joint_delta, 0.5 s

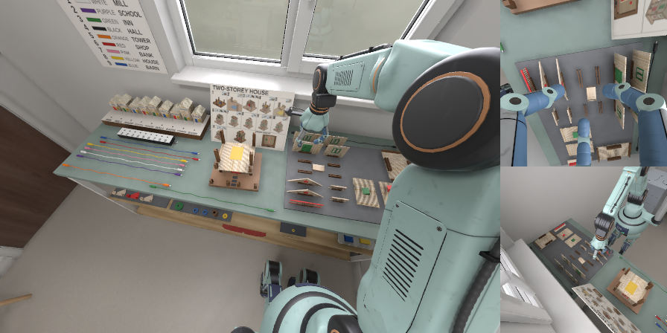R joints -11 25 87 -5 56 50, 532 99 981, 6 -2 -100, 80 -60 7, 57, tips 0 -36 147, 32 18 146, -32 19 147. Torso joints 244. Base. Camera 43 224 1478, 53 11 -84, 21 -98 0

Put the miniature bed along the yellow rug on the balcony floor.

R626577439550512292500t500500500i500500500m500500500 B500500500
